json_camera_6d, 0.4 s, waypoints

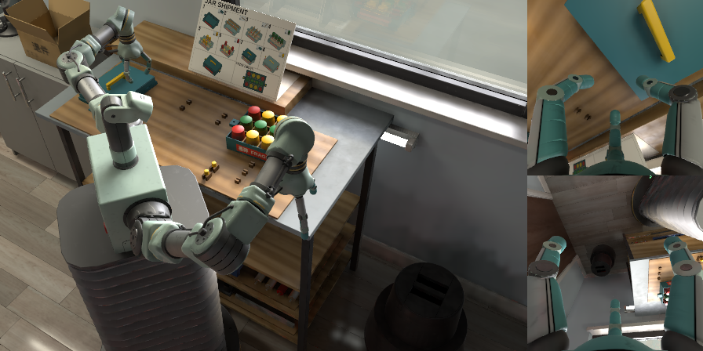R 69 82 1403, 2 69 72, -32 -68 66, 142, tips 0 -82 147, 71 41 147, -71 41 147. L -500 -397 2255, 2 70 71, -74 -47 48, 69, tips 0 42 146, 37 -21 146, -37 -21 146. Base. Camera 2340, -2 -70 -72
{"right": {"position": [0.069, 0.082, 1.403], "rotation": [-0.947, 0.244, -0.208, -0.320, -0.676, 0.663], "gripper": 0.142, "thumb": [0.000, -0.082, 0.147], "index": [0.071, 0.041, 0.147], "middle": [-0.071, 0.041, 0.147]}, "left": {"position": [-0.500, -0.397, 2.255], "rotation": [-0.677, 0.537, -0.504, -0.736, -0.473, 0.485], "gripper": 0.069, "thumb": [0.000, 0.042, 0.146], "index": [0.037, -0.021, 0.146], "middle": [-0.037, -0.021, 0.146]}, "base": [0.000, 0.000, 0.000]}

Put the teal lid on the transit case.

{"right": {"position": [0.070, 0.081, 1.404], "rotation": [-0.947, 0.245, -0.208, -0.320, -0.676, 0.663], "gripper": 0.142, "thumb": [0.000, -0.082, 0.147], "index": [0.071, 0.041, 0.147], "middle": [-0.071, 0.041, 0.147]}, "left": {"position": [-0.587, -0.409, 2.298], "rotation": [-0.572, 0.596, -0.565, -0.820, -0.401, 0.407], "gripper": 0.069, "thumb": [0.000, 0.042, 0.146], "index": [0.037, -0.021, 0.146], "middle": [-0.037, -0.021, 0.146]}, "base": [0.000, 0.000, 0.000]}
